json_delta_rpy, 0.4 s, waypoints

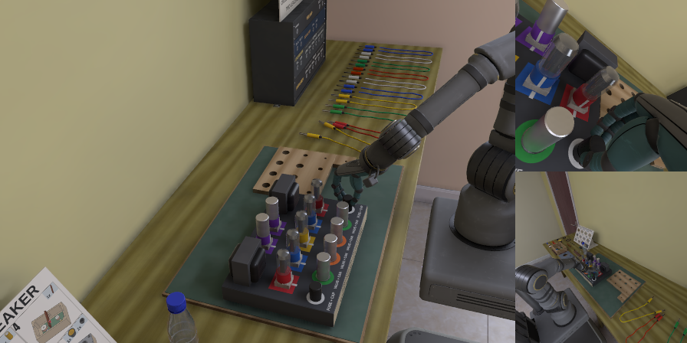R 359 72 86, 0 0 -100, 91 -42 0, 19, tips 13 23 105, 18 56 105, 3 55 106. Base. Camera 194 988 781, 32 -77 -55, -94 -35 -5

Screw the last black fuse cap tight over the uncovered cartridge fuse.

{"arm": {"position": {"x": 1.9, "y": -2.2, "z": -3.5}, "rotation": {"roll": 0.1, "pitch": -0.1, "yaw": -23.7}, "grip": 0.03, "thumb": {"thumb_x": 0.0, "thumb_y": 3.5, "thumb_z": -0.7}, "index": {"index_x": 0.0, "index_y": -3.1, "index_z": 0.1}, "middle": {"middle_x": -0.1, "middle_y": -3.5, "middle_z": -0.7}}, "base": {"forward": 0.0, "left": 0.3, "turn_left": 0.0}}
